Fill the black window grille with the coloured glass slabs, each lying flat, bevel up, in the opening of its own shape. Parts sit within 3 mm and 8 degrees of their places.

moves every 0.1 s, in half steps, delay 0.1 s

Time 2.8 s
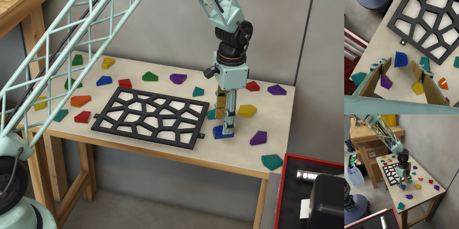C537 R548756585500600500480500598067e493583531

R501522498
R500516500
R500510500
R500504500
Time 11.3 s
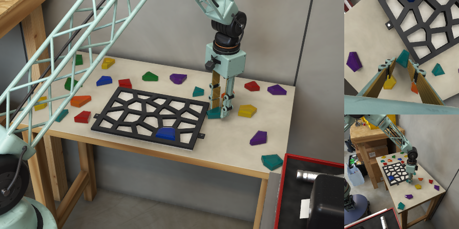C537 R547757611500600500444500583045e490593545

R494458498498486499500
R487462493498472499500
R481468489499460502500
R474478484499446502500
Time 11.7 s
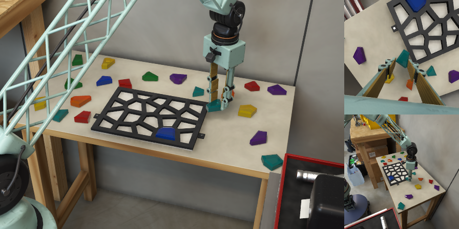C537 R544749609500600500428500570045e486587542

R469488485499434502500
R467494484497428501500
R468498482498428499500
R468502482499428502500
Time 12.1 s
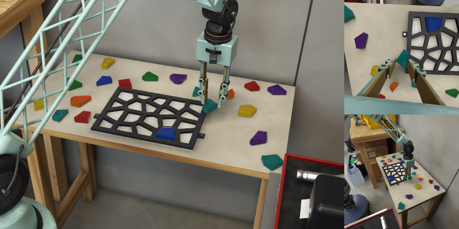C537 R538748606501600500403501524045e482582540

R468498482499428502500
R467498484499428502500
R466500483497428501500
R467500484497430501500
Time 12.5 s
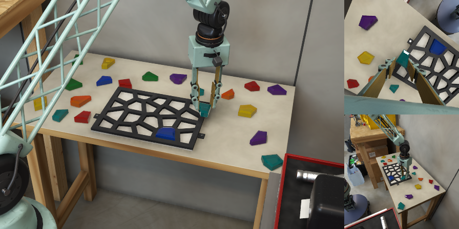C537 R530748602501600500405501469045e479578538

R467498484499430502500
R468498482499428502500
R468498482499428502500
R466500482499428502500
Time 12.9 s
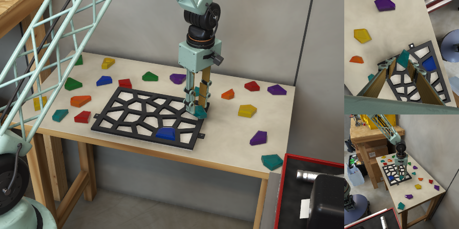C537 R523748598500600500436500423045e475574537

R466500482500428500500
R467508484500428500500
R467516484497430501500
R473524486497440501500
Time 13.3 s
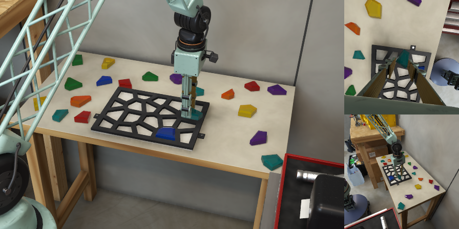C537 R516750594500600501485501401045e472571536

R479524488497452501500
R486524491499468502500
R491520495500482500500
R496510499500492500500
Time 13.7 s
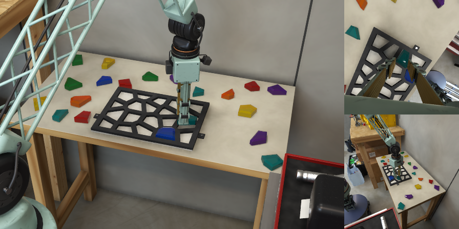C537 R513755592500600500512500401045e472573538

R500502500
hold
hold
hold
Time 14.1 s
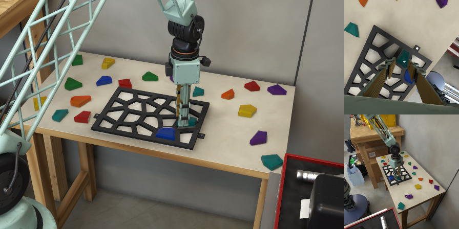C537 R513755592500600500513500401045e472574539

R500502500
R499506502
R499510502
R500510500
R500510500
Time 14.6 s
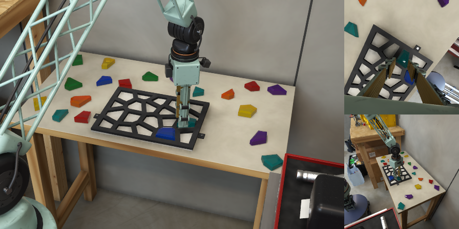C537 R512757592500600500513500401045e473575540

R500510500
R500508500
R501506498500500500510
R501504498500500500506
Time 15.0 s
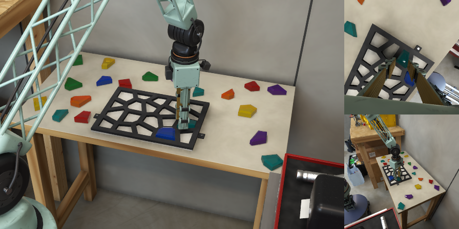C537 R513759592500600500513500401045e474576540

hold
hold
hold
hold
R500484500
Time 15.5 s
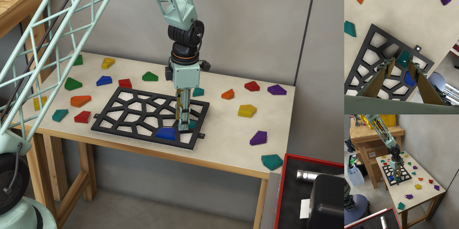C537 R513759592500600500513500401052e474576540

R502470501
R509460503
R523462508500500500509
R545468516
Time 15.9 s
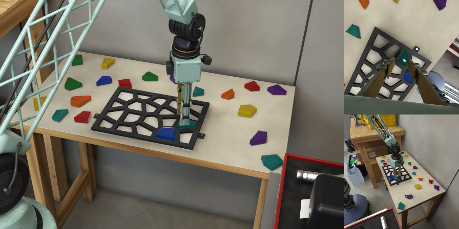C537 R515752593500600500513500401052e472572537

R568480524500500500518
R593492536
R609498541500498500510
R619502543
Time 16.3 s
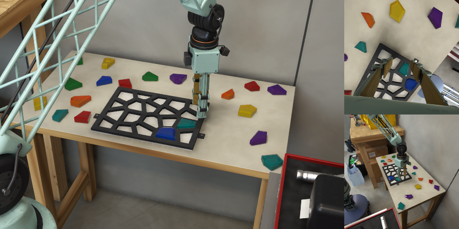C537 R534748600499600499514499401078e481579538

R620504543
R622506544
R617514542503498497500
R600522536
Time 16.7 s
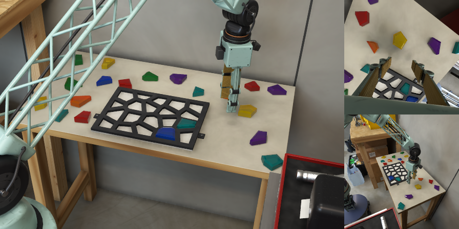C537 R560749610498600499515499401079e496596542

R581528529
R555526520
R534524512
R513512507
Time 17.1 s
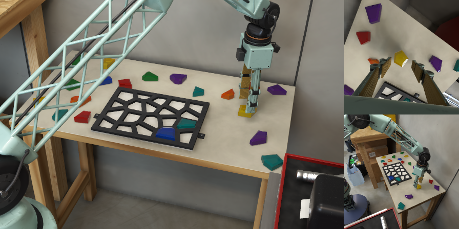C537 R572755614498600499515499401079e503608544

hold
R498500499
hold
R500502500501498498493
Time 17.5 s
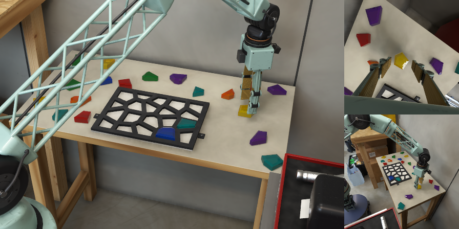C537 R573755614499600500515500401079e503607544

R499510502
R499518502
R500522500
R498518499
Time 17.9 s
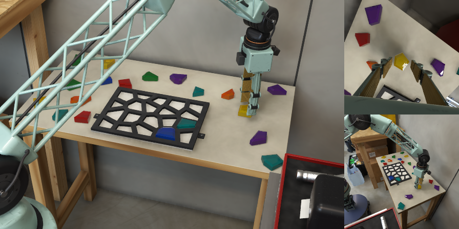C537 R573758615500600500516500401072e503609545

R498514499
R500512500
hold
hold
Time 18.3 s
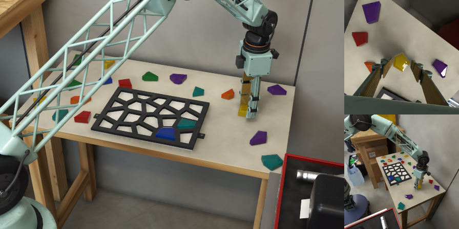C537 R573761615500600500516500401072e504610545

R500498500500500500473
hold
hold
hold
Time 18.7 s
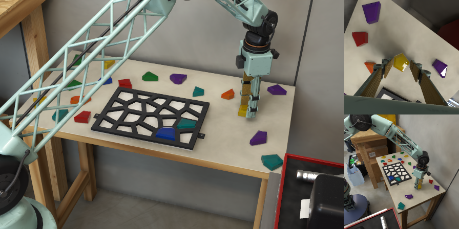C537 R573760615500600500516500401059e504610545

hold
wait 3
R500486500
R497472501
R489458502500504500500
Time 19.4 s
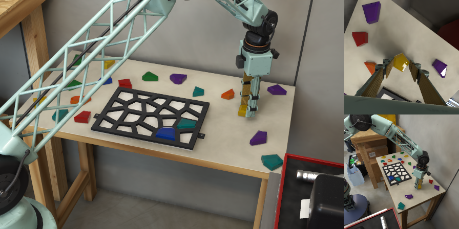C537 R573759615500600500516500401059e503608545

R477456505500510500500
R456460510498518499500
R433468514497526501500
R408478518497536501500
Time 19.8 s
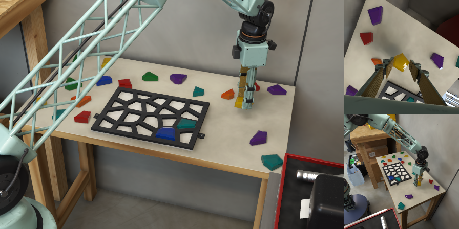C537 R565750616501600501505501400059e496599544

R389482520499544502500
R381490523499546502500
R381496523499546504500
R384500522499546504500
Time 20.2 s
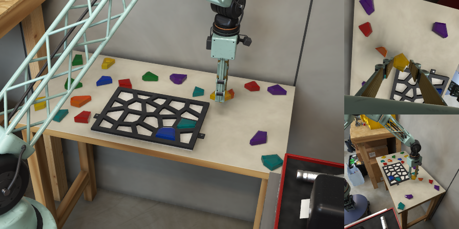C537 R541747621502600501472501404059e481589548

R382498521499546504500
R381498523499546504500
R383498524499546504500
R383498524501546504500
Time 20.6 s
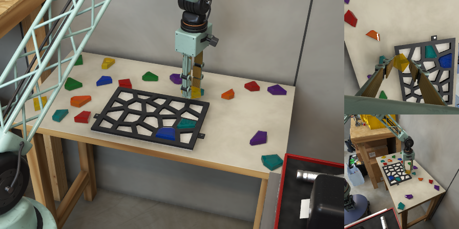C537 R515747625502600500440501420059e466582552

R384500522501546503500
R382500521499548502500
R381500523499548504500
R383508524501546504500
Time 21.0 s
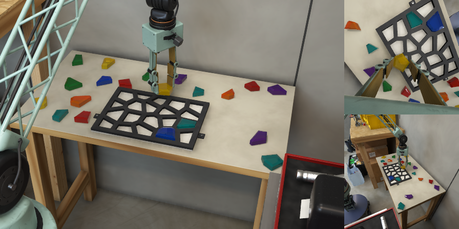C537 R489747630502600500415502447059e451578556

R386516523501544504500
R401522520501538504500
R422526515499530502500
R450524510501520503500
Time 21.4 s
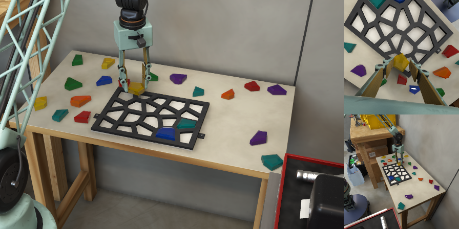C537 R466751634501600500403501476059e439579561

R470520506501512504500
R489510502501506504500
hold
hold
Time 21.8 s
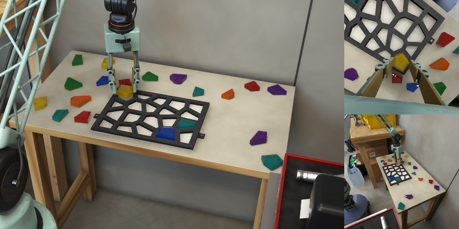C537 R460755635500600500401500484059e438580563

hold
hold
R500502500
R500506500
R500508500
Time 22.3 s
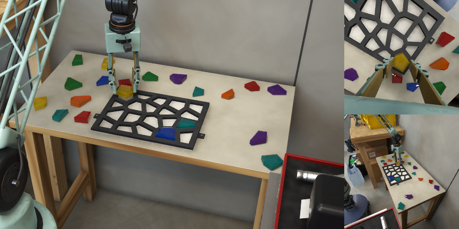C537 R460755635500600500401500484059e438581563

R500508500
R500508500
R500510500
R500508500
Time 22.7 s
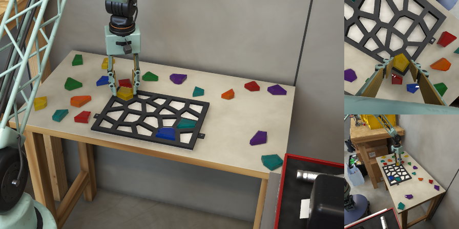C537 R460757635500600500401500484059e438582564

R500506500
R500504500501500498510
R500502500501500498506
R500500500500500500500
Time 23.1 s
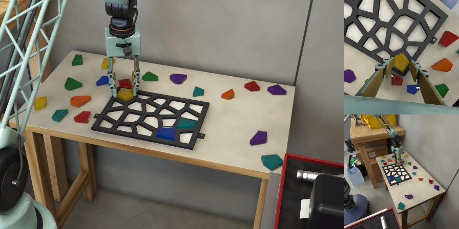C537 R460759636500600500401500484059e438582564

hold
hold
hold
hold
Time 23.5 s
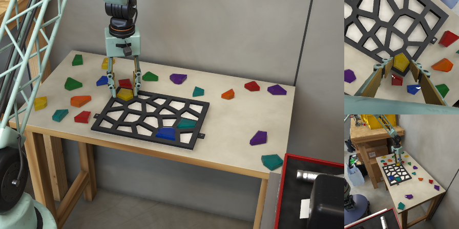C537 R460759636500600500401500484065e438583564

hold
R501486498
R500470500
R494458506500504500500
R485460518500510500500
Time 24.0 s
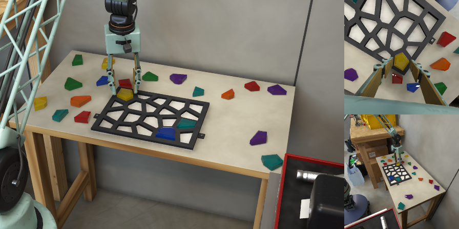C537 R460753636500600500401500485065e437579562

R472472537500520500500
R461484554500530500500
R446498574498540499500
R438508584500546500500
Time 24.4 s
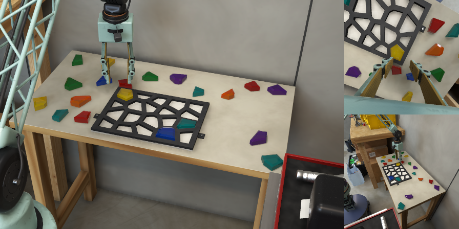C537 R451749647500600500400500508065e431582566

R442518579500542500500
R454524562502534501500
R470526542504522501500
R481522523504512501500
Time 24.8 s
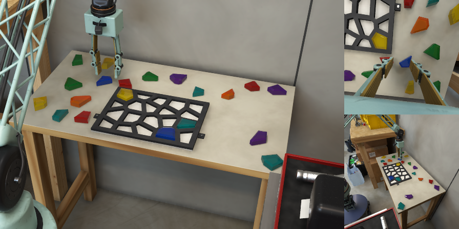C537 R441754661501600498406501533065e425591574

R492512510504506501500
hold
hold
hold
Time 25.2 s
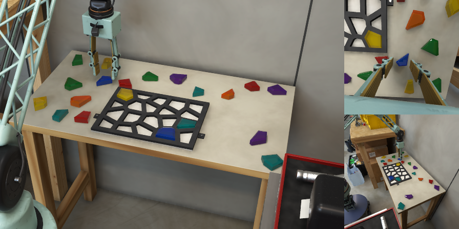C537 R440755662500600499407500536065e424592575

R500510500502500501495
R500518500500498500500
R500522500
R499520502
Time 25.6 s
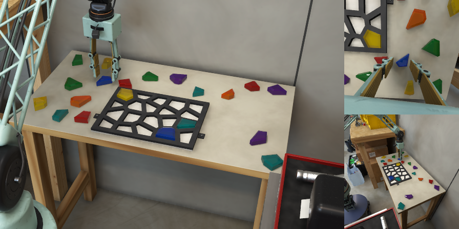C537 R440758662500600499406500535060e425594576

R500514500
R500508500
R500504500
hold
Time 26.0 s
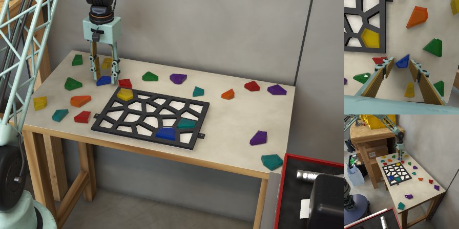C537 R440760662500600500406500535060e425595577

R500500500500500500473
hold
hold
hold
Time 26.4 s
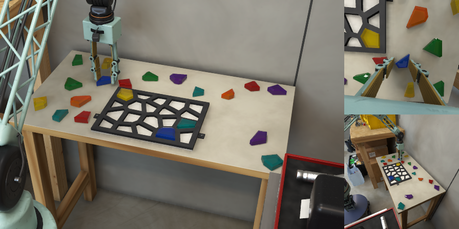C537 R440760662500600500406500535047e425595577

hold
hold
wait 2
R500486500
R501472498500502500500
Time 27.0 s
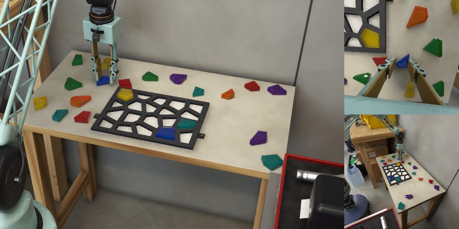C537 R440760662500600500406500535047e425595577

R505458493500506500500
R512458490500514500500
R523462476500528500500
R534470463499542502500
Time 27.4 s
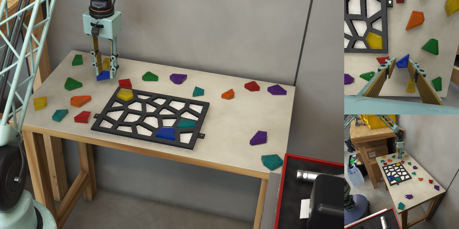C537 R442752660500600500410500543047e426588572

R546476449499556502500
R556484439497568501500
R562492435498572499500
R562498435498574499500
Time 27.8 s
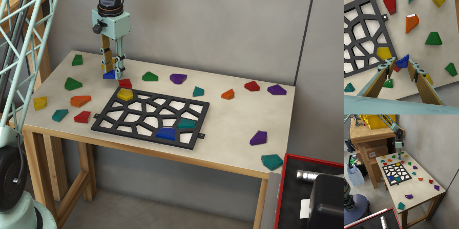C537 R452747649499600501438499579047e433580564

R559500436496574499500
R561500437496572499500
R561498437496572499500
R560500434498572499500
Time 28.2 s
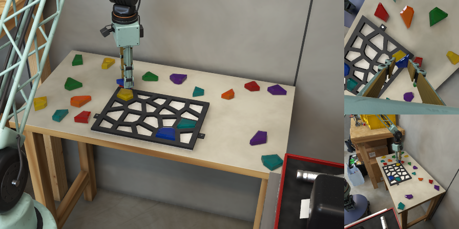C537 R466747635500600501490499599047e441576557

R560508434498574499500
R558518438498572499500
R551522448498560499500
R541524457496548499500
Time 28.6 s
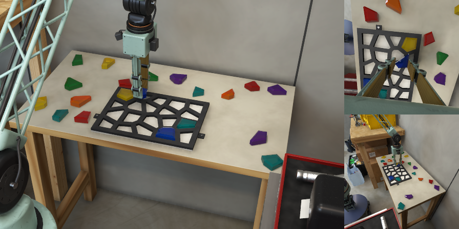C537 R479750621499600501544499590047e450574552

R527522472496532499500
R514520484498518499500
R505512493499508497500
hold
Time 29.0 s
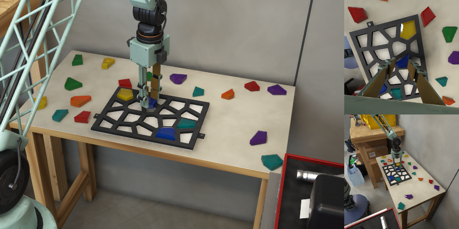C537 R484755615499600500562500578047e454576552

hold
R500500500500500500500
R500504500
R498508499
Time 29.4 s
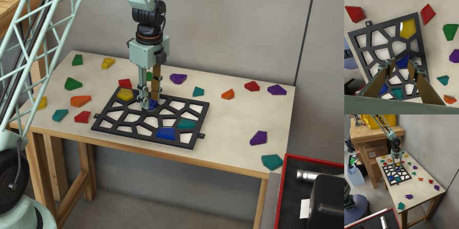C537 R484755615500600500562500578047e454576552

R498510499
R500510500
R500510500
R500510500
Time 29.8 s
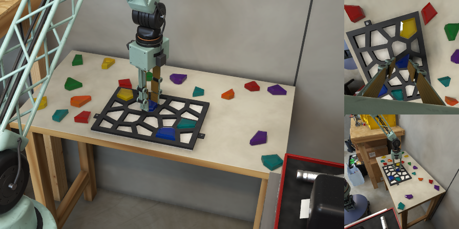C537 R484757615500600500562500578047e454577553

R500506500
R500504500500502500510
R500502500500502500506
hold
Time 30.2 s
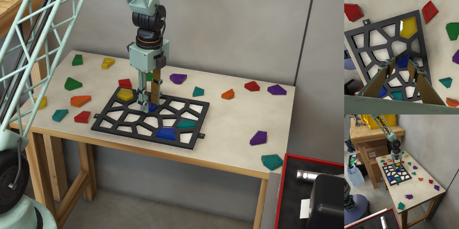C537 R484759615500600500563500578049e454578554

R500500500
hold
hold
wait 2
R500486500
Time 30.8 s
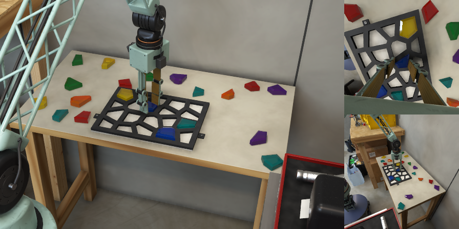C537 R484759615500600500563500578053e454578554

R499470502500498500500
R499460508500496500500
R499462521500492500504
R500470542500486500500
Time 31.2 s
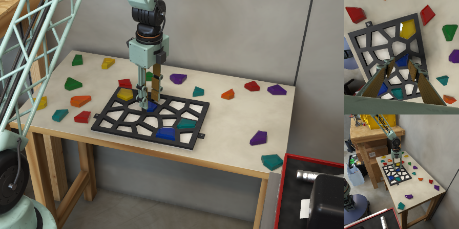C537 R484752617500600500561500579053e452574551

R499480563500480500507
R499494587499472502500
R499500604500464500504
R498502612500462500500
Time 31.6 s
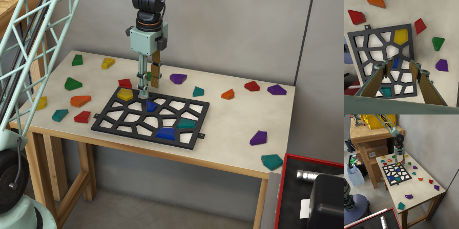C537 R484748632500600499546501589064e451581559

R496502611503462499500
R498506612504462499500
R499512608504464499500
R500520596504470499500
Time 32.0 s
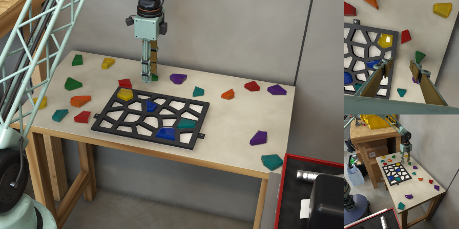C537 R483749657500600498518502598065e449596571

R499526574504476499500
R500526549506482500500
R500522530507490498500
R501514515
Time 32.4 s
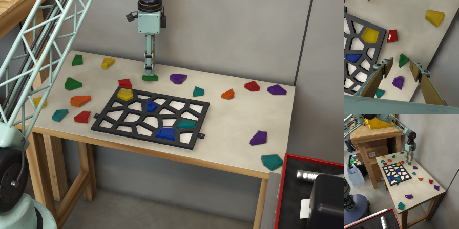C537 R483754671499600498502502600065e449607578

R501504504504498499500
R500500500
hold
hold
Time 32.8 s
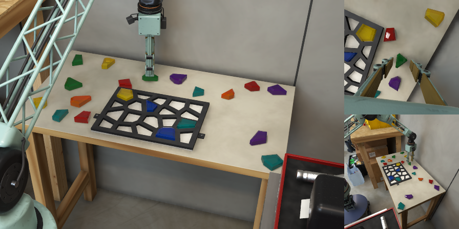C537 R483755672500600500500500600065e449607578

hold
R501510498500500500493
R501520498
R500524500
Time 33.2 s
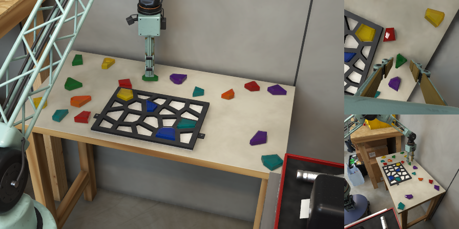C537 R483757672500600500500500600060e450608578

R498520499
R498516499
R500510500
R500504500
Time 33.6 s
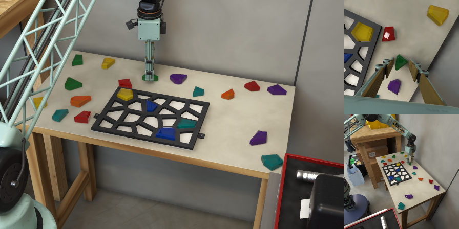C537 R482760672500600500500500600058e450610579

R500500500500500500473
hold
hold
hold
